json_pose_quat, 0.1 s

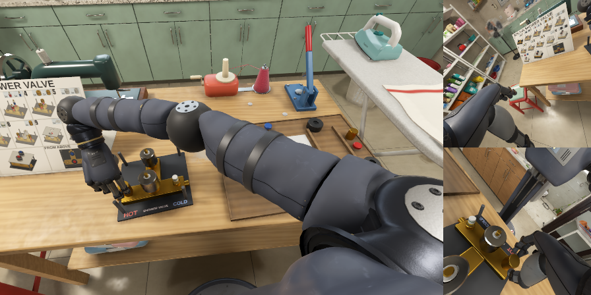R 508 60 83, 0 0 -100, -100 5 0, 33, tips 15 23 124, 24 71 126, 6 70 125, -10 40 66, -22 39 60. L 291 466 313, 0 0 -100, -98 -18 0, 96, tips 15 12 123, 21 -106 124, 4 -106 125, -13 -107 122, -28 -104 102. Base. Head -30 50. Camera 117 -38 594, 56 -32 -77, -50 -87 0
{"right": {"position": [0.508, 0.060, 0.083], "rotation": [0.002, 0.691, -0.723, -0.001], "gripper": 0.033, "thumb": [0.015, 0.023, 0.124], "index": [0.024, 0.071, 0.126], "middle": [0.006, 0.070, 0.125], "ring": [-0.010, 0.040, 0.066], "little": [-0.022, 0.039, 0.060]}, "left": {"position": [0.291, 0.466, 0.313], "rotation": [0.001, 0.769, -0.639, -0.001], "gripper": 0.096, "thumb": [0.015, 0.012, 0.123], "index": [0.021, -0.106, 0.124], "middle": [0.004, -0.106, 0.125], "ring": [-0.013, -0.107, 0.122], "little": [-0.028, -0.104, 0.102]}, "base": [0.000, 0.000, 0.000], "head": [-0.525, 0.874]}

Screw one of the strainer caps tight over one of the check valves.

{"right": {"position": [0.508, 0.059, 0.082], "rotation": [0.002, 0.681, -0.732, -0.001], "gripper": 0.023, "thumb": [0.015, 0.028, 0.124], "index": [0.024, 0.065, 0.126], "middle": [0.006, 0.065, 0.125], "little": [-0.021, 0.039, 0.059]}}
